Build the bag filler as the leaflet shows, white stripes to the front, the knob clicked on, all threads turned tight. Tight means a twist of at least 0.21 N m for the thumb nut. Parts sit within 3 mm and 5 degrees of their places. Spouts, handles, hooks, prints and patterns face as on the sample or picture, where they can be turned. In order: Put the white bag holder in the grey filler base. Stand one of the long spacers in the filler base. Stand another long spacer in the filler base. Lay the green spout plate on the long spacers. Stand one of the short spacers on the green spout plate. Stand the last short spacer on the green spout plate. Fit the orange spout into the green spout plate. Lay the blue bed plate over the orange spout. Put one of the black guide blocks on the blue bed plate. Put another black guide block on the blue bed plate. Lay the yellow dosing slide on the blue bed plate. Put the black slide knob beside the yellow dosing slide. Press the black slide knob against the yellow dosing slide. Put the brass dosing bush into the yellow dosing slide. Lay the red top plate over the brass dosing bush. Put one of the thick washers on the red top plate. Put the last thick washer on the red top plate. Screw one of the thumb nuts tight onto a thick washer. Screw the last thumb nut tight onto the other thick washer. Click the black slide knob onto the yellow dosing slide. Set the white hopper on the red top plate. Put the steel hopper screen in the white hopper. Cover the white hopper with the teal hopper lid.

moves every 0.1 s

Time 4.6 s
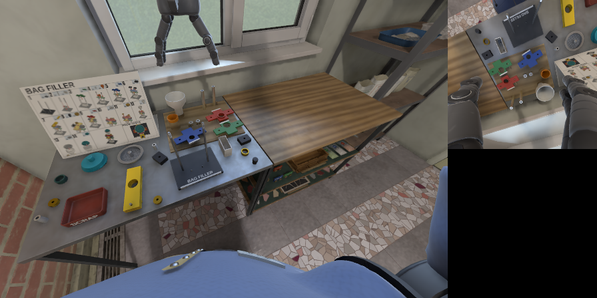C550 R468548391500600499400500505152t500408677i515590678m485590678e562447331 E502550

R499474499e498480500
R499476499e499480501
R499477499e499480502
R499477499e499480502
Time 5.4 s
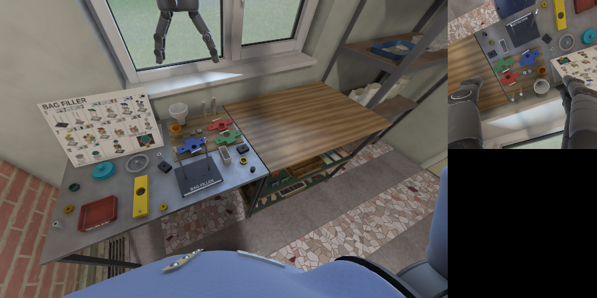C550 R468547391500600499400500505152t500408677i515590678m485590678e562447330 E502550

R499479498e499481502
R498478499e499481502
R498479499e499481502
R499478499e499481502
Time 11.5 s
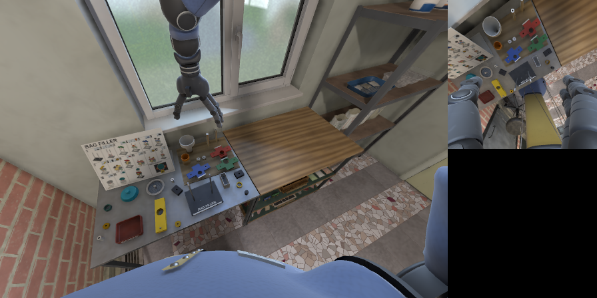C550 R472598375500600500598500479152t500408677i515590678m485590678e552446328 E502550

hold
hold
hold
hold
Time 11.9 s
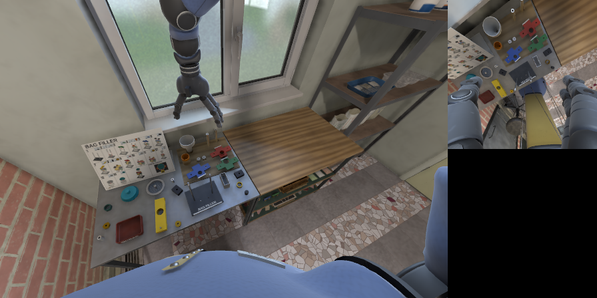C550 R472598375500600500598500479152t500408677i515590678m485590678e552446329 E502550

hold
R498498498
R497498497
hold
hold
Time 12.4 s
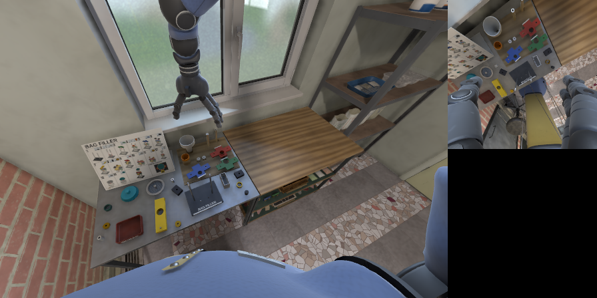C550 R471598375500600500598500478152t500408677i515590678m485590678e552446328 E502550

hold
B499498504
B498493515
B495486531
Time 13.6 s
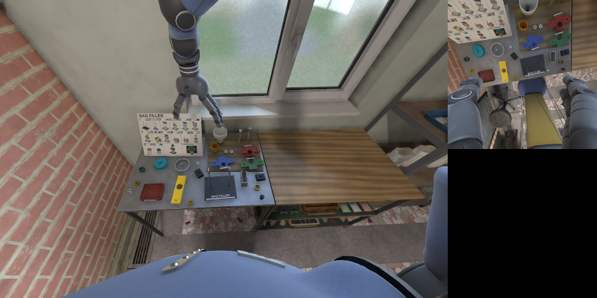C550 R471597375500600500598500478152t500408677i515590678m485590678e551446329 E502550

B495486532
B497493516
B497498509
B494499516
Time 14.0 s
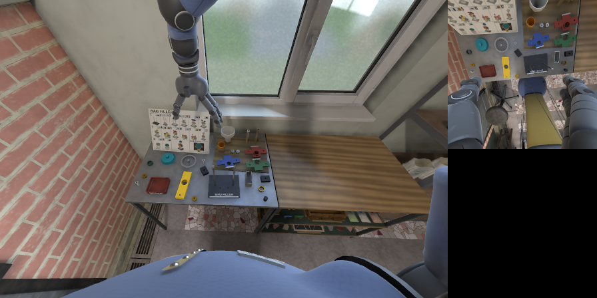C550 R471598375500600500598500478152t500408677i515590678m485590678e551446329 E502550

B488498530
B482496544
B478495555
B474494565
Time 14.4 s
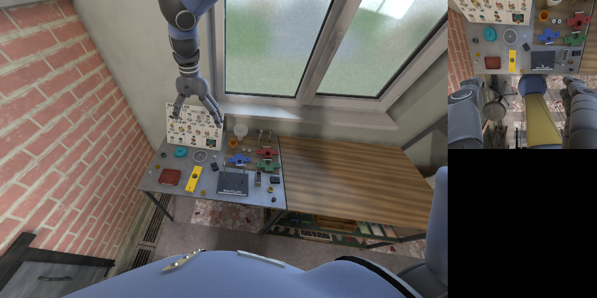C550 R471597374500600500598500478152t500408677i515590678m485590678e552446327 E502550

B471494570
B470493575
B470493577
B471493574
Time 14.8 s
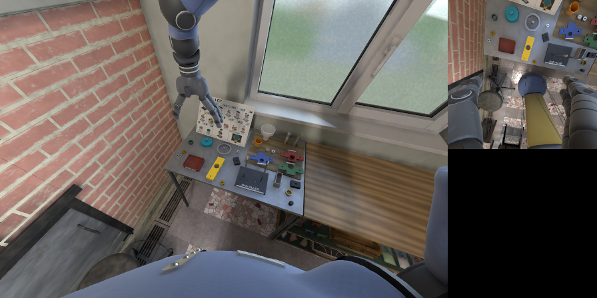C550 R472597375500600500598500478152t500408677i515590678m485590678e552446328 E502550

B472494568
B475495562
B479496552
B483497541
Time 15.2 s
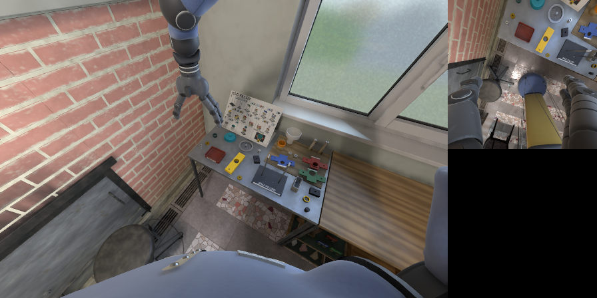C550 R472597375501600500598499478152t500408677i515590678m485590678e552446329 E502550

B489498526
B496499512
hold
hold
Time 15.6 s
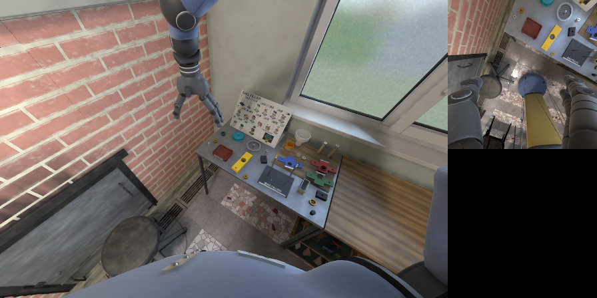C550 R472598376500600500598500478152t500408677i515590678m485590678e552446329 E502550

hold
hold
hold
hold
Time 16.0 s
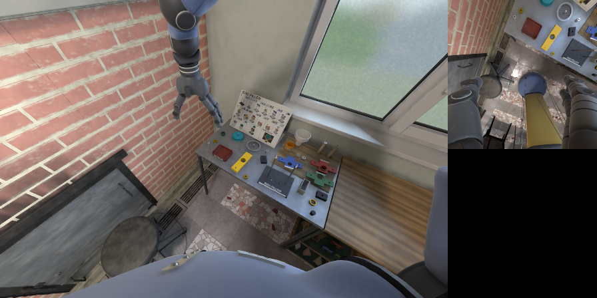C550 R471597375500600500598500478152t500408677i515590678m485590678e552446328 E502550

hold
hold
R506501499t500507500i500493500m500493500
R514503497500501500500t500512500i500488500m500488500
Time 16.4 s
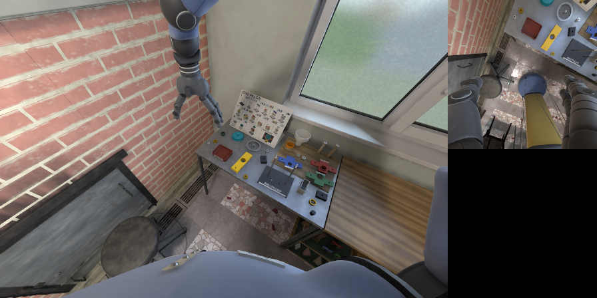C550 R473598375500600500598500478152t500410677i515589678m485589678e552446328 E502550

R525506496500503500500t500511500i500489500m500489500e524505506
R535509496500504500500t500509499i500490499m500490499e538513512
R544512496500504500500t500507499i500490499m500490499e553522518
R550515496500504500500t500506500i500489500m500489500e558525516
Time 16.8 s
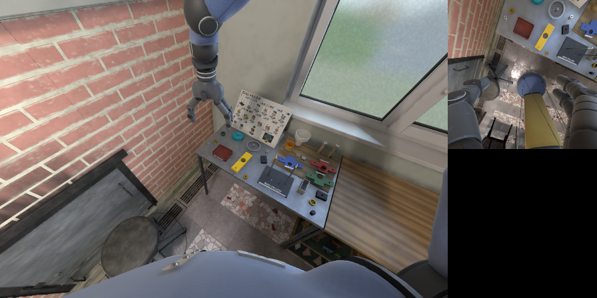C550 R487602374500600500596500474127t500424677i515573678m485573678e568450332 E502550

R553516496500504499500t500506500i500488500m500488500e560527514
R551515495500505499500t500507500i500495500m500495500e559529511
R550515494500505499500t500508500i500495500m500495500e563535510
R552516494500505499500t500508500i500497500m500497500e561533504
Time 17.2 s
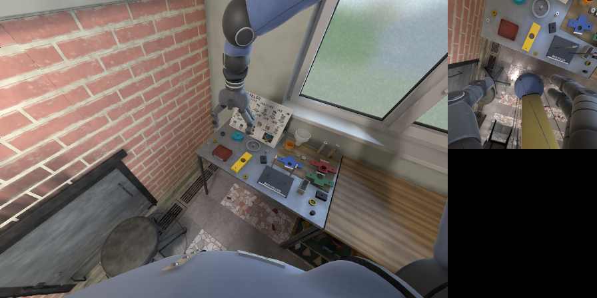C550 R509609372499600500594500467110t500432677i515564678m485564678e595463336 E502550

R552516495500505499500t500501500i500495500m500495500e560536501
R552516496500505499500t500515501i500484500m500484500e556531495
R552516496500504499500t500503500i500499500m500499500e548523489
R551515496501504499500t500511500i500493500m500493500e543516484
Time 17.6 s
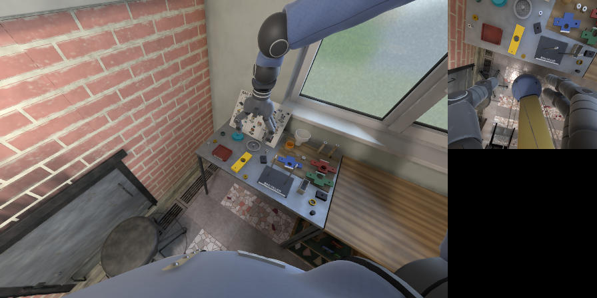C550 R531616370499600500592500461089t500442677i515553678m485553678e618475333 E502550

R551515495501505499500t500496499i500507500m500507500e542515482
R552515495500505499500e542516480
R552516495500505499500i500506500m500506500e542518478
R552516495500505499500e541519476
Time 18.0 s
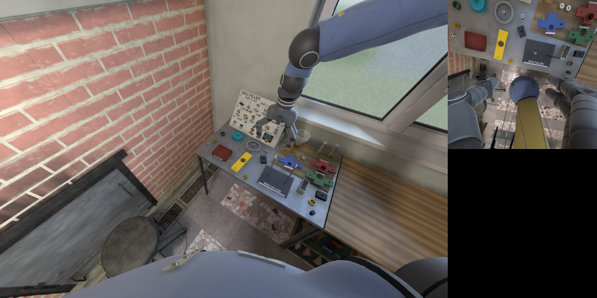C550 R554624369499600500589501455098t500439676i515559678m485559678e636481324 E502550

R553516495500505499500t500499500e540519475
R552515496500505499500e538519474
R552515495500505499500e537520472
R552515495500504499500e536521471
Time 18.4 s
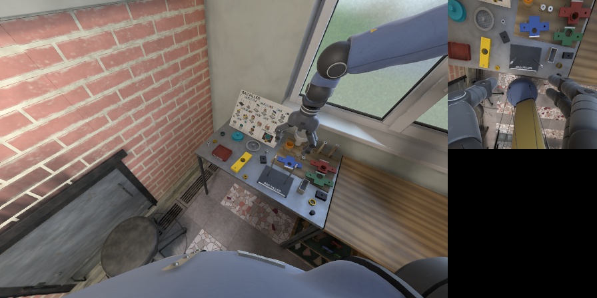C550 R576631367499600500585500448099t500438676i515560678m485560678e652489312 E502550

R551514496501504499500e532520471
R552515496501505499500e532521469
R552516495500505499500e532526469
R551515495500505499500e533533468
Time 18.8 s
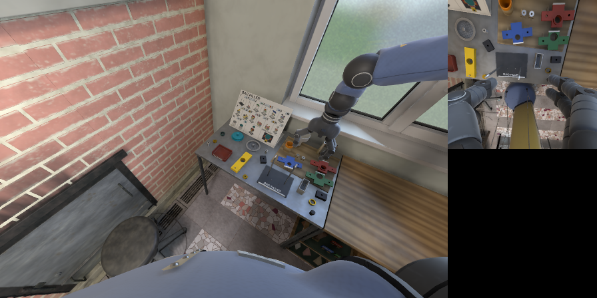C550 R598638365499600500582501443099t500438676i515560678m485560678e666498299 E502550

R546514496500504499500e533541469
R539511496500504499500e530543471
R528508497e523539478
R517504498e515530486
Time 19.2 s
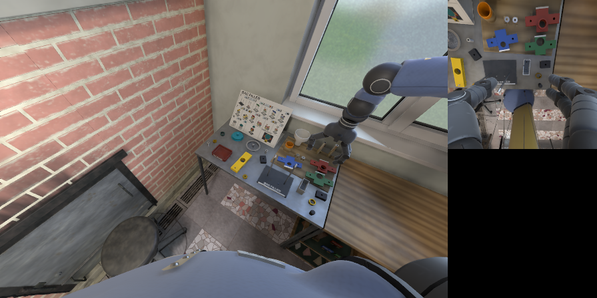C550 R615643364499600500579501438099t500438676i515560678m485560678e677514287 E502550

R507501499500501499500
hold
hold
hold
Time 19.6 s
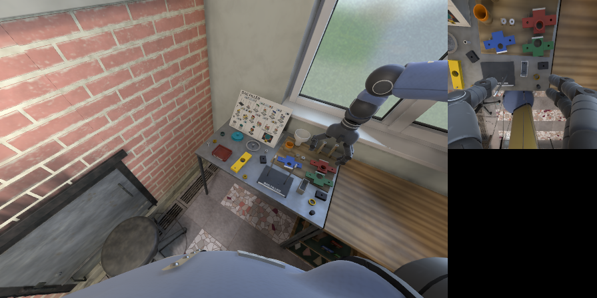C550 R617644364500600500578500438099t500438676i515560678m485560678e679518285 E502550

hold
R499497499501500500500t500505500i500496500m500496500e503507496
R499497498t500513500i500488500m500488500e505511494
R498504497t500512500e506518496
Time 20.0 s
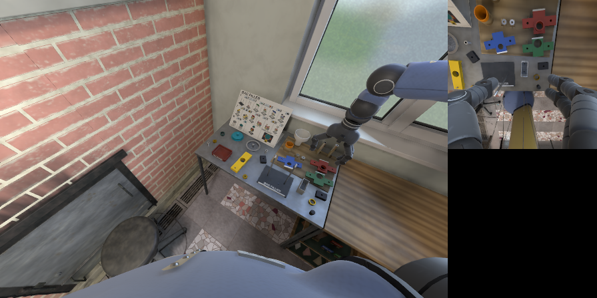C550 R617644364500600500578500438095t500441677i515558678m485558678e680520284 E502550

R498512496501500501500i500488500m500488500e506523496
R498520496t500508500i500488500m500488500e506526497
R498524496501500501500t500511500i500488500m500488500e506523496
R498529495t500511500i500488500m500488500e506528497
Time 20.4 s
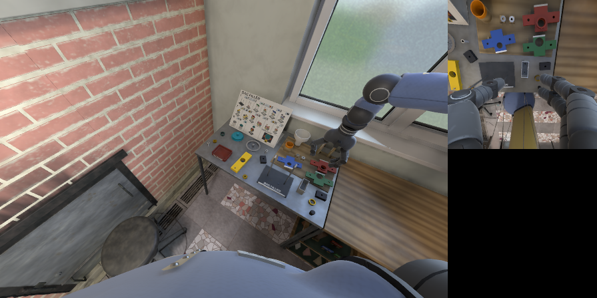C550 R617652362498600501578502438064t500455677i515541678m485541678e682528284 E502550

R498531495501499501500t500510500i500495500m500495500e505526497
R498533495502499501500t500505500i500495500m500495500
R498534495502500501500i500497499m500497499
R498533494t500509498i500490498m500490498
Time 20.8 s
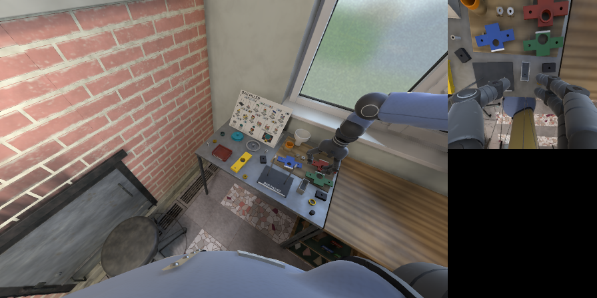C550 R616666361497600502579504438048t500464677i515534678m485534678e683537284 E502550

R498533495501500501500t500501500i500499500m500499500
R498533495502500502500
R498533495e501513500
R499533495502500501500e500511502
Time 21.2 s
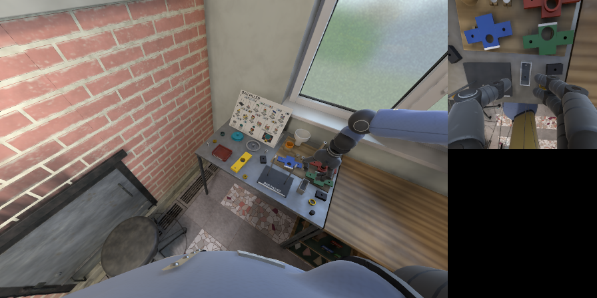C550 R616681359495600503579506438044t500466676i515532678m485532678e683543286 E502550

R498531496
R498529496501500501500e501518500
R498525497e503523496
R499521497501500501500e503522494
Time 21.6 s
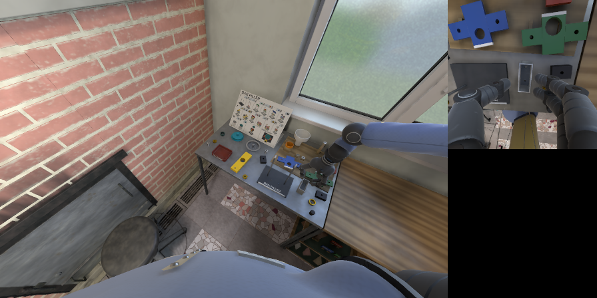C550 R616695358494600504578507438045t500465677i515533678m485533678e683550287 E502550

R499516497e502520494
R499511498
R499506498501500500500
R499502499
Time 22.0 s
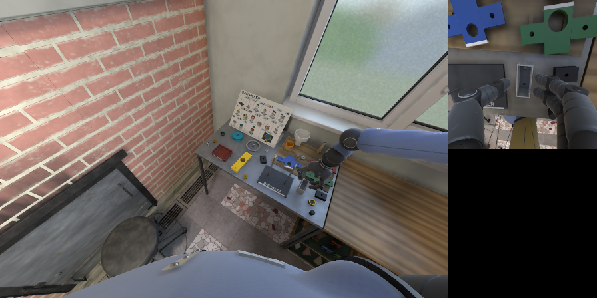C550 R616700358494600505579508439045t500465677i515533678m485533678e683555287 E502550

R499500499
hold
hold
hold
R499503499
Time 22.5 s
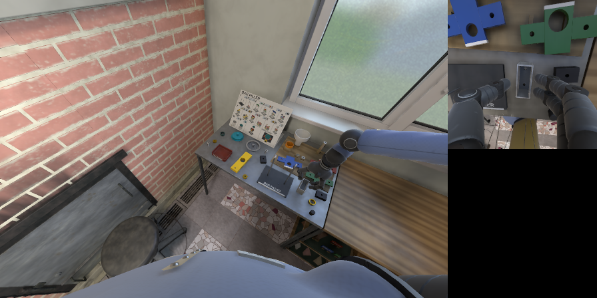C550 R616701357494600505579508439045t500465677i515533678m485533678e683555286 E502550

R499509498t500501500i500499500m500499500
R498513498t500504499i500497499m500497499
R498514499t500501500i500499500m500499500
R499512499
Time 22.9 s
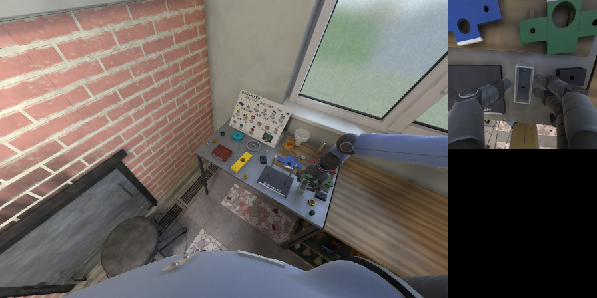C550 R616707357494600505579508439042t500467676i515531678m485531678e682558288 E502550

R499509499501501501500
R499504499
hold
hold
Rt500504500i500496500m500496500
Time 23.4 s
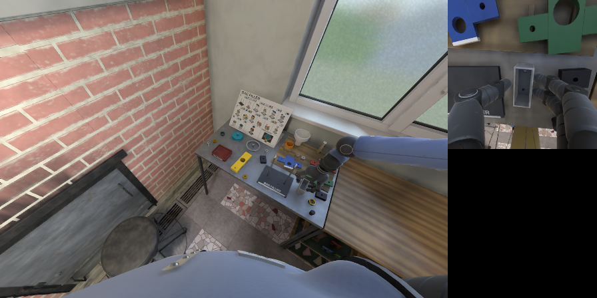C550 R616709357493600506578509438043t500467676i515532678m485532678e682559288 E502550

Rt500505500i500495500m500495500
Ri500495500m500495500
Rt500505500i500495500m500495500
Rt500499500i500499500m500499500
Rt500505499i500497499m500496499
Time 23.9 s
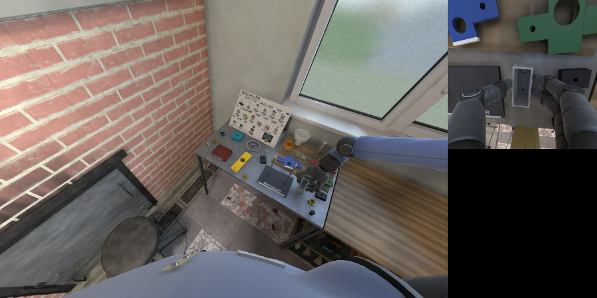C550 R616709357493600506578509438034t500471677i515527678m485527678e682559288 E502550

Rt500511496i500493497m500492497
Rt500516495i500489497m500489497
hold
Ri500489497m500489497
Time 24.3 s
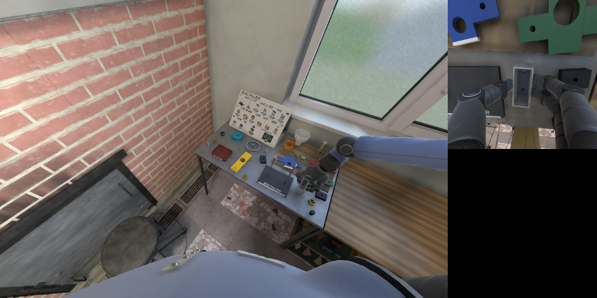C550 R616709357493600506578509438031t500473676i515527678m485527678e682559288 E502550

hold
hold
R499492499
R498485498500501499500
R492479490500507499500
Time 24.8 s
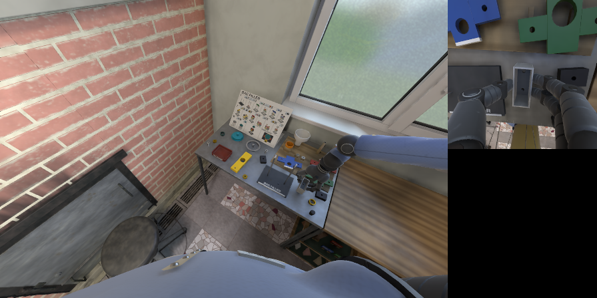C550 R615706357493600506578509438031t500473676i515527678m485527678e682558287 E502550

R484478481499514500500e502495493
R474480470499520500500e502495494
R467483462499522500500
R464485460499522500500
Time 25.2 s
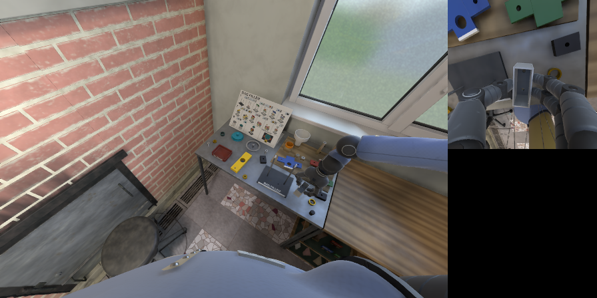C550 R608700348495600507562508422031t500473676i515527678m485527678e683556284 E502550

R462487459499523500500
R460487466499525500500e494511511
R457485475499527500500e489512523
R458484494499528500500
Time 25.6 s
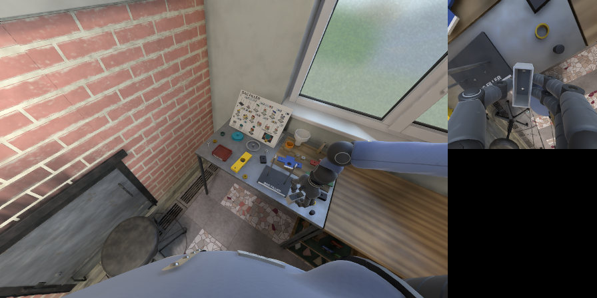C550 R590693332498600507527508404031t500473676i515527678m485527678e681559290 E502550

R458482514499529500500
R464485532499528500500
R471488544500526500500e471494547
R480498548500526500500e474496539
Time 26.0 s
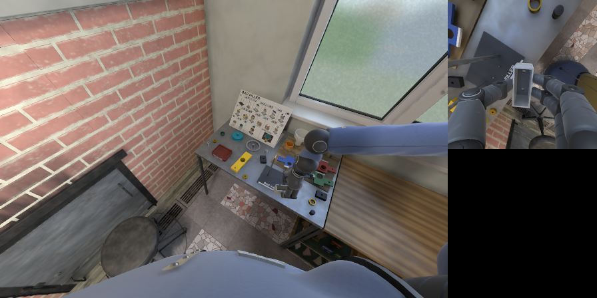C550 R576687343501600507487507401031t500473676i515527678m485527678e670559312 E502550

R488508549501527500500
R497518542501525500500
R504524533502521500500
R507522521502515500500
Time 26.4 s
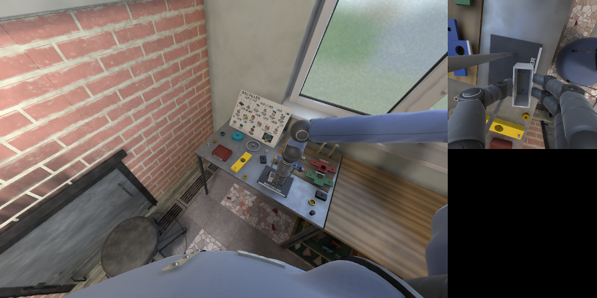C550 R574693360504600506456507411031t500473676i515527678m485527678e662562322 E502550

R506515512502510500500
R503508505501505500500
hold
hold
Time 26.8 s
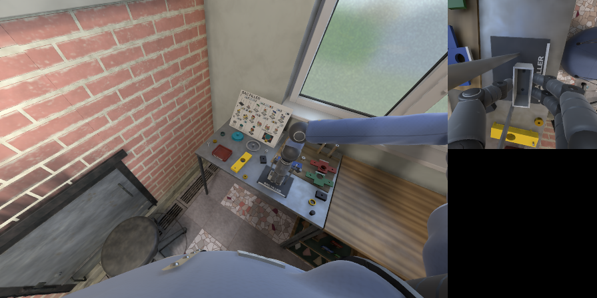C550 R576699365504600507445508417031t500473676i515527678m485527678e661565323 E502550

hold
hold
hold
hold
R501502499
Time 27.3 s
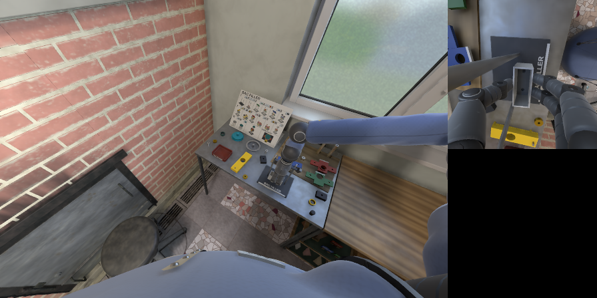C550 R576699365504600507445509417031t500473676i515527678m485527678e661565323 E502550

R503506498499501500500
R503507498498501500500
R501506499
R499504499e498502501
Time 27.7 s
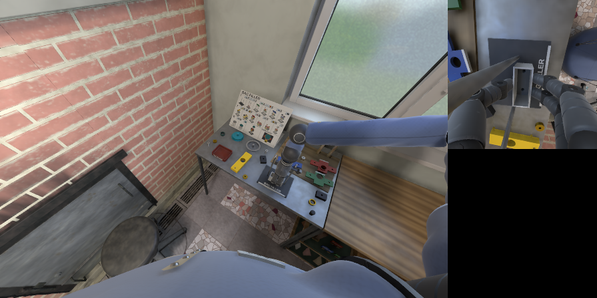C550 R577702365504600505444507417031t500473676i515527678m485527678e661567322 E502550

R499503499e499500501
R499502500
R499502499
R499501499
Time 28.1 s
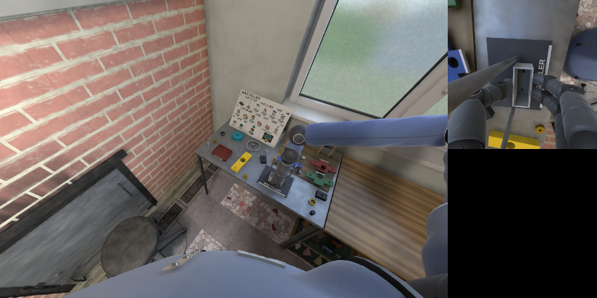C550 R577704365504600505444507417031t500473676i515527678m485527678e660567323 E502550

hold
hold
hold
R499500499
R499501499
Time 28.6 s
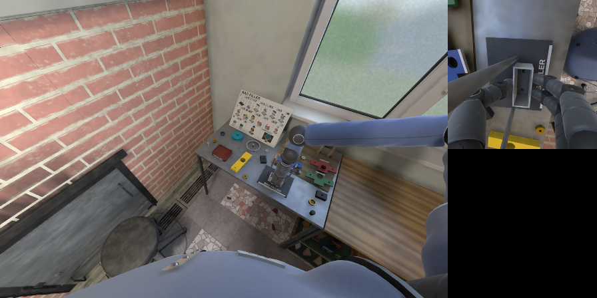C550 R577705365504600505444507417031t500473676i515527678m485527678e660567323 E502550

R499501499
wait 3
Rt500507498i500494498m500494498
Rt500501500i500499500m500499500
Rt500498500i500502500m500502500
Rt500497500i500503500m500503500
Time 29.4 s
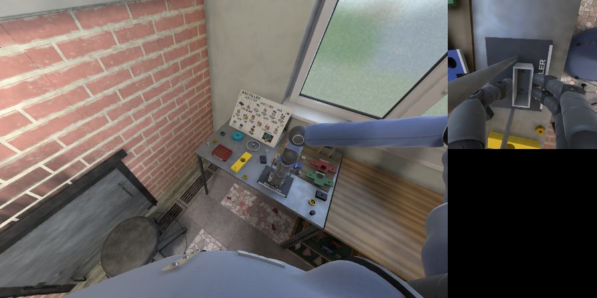C550 R577705365504600505444507417034t500472676i515528678m485528678e660567323 E502550

Rt500497500i500504500m500504500
hold
Rt500498500
hold
hold
Rt500499500
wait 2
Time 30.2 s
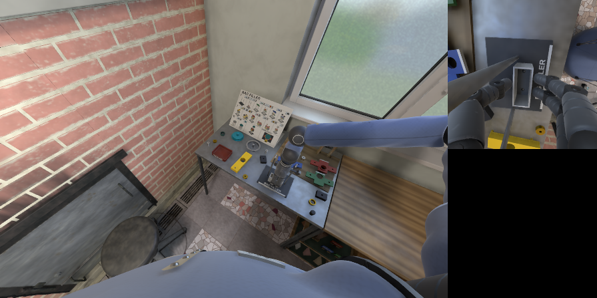C550 R577705365504600505444507417042t500468676i515531678m485532678e660567323 E502550

R499491499
R498483497t500504500i500496500m500495500
R494473492t500507500i500493500m500493500
R490465485t500504499i500497499m500497499
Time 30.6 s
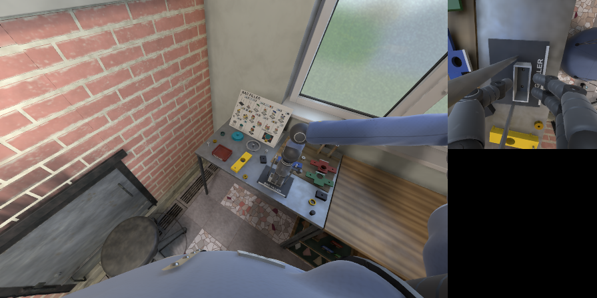C550 R576699363504600506444507417036t500470676i515529678m485528678e661565322 E502550

R485458478t500502500i500497500m500497500e503480499
R482454473t500504500i500495500m500495500e501478501
R482452471i500496500m500496500e501476501
R485451472499502500500t500504500i500495500m500495500
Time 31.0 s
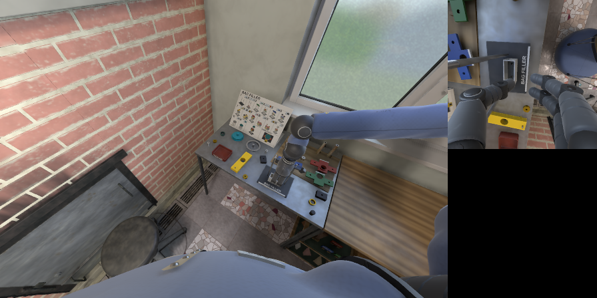C550 R570681353504600506444508417026t500475676i515524678m485523678e662556322 E502550

R495449477499506500500t500503499i500497499m500497499
R506448483499510500500t500508497i500493498m500493498
R521451493499514501500t500502500i500499500m500498500
R534457503499517501500t500505499i500496499m500496499e530476457
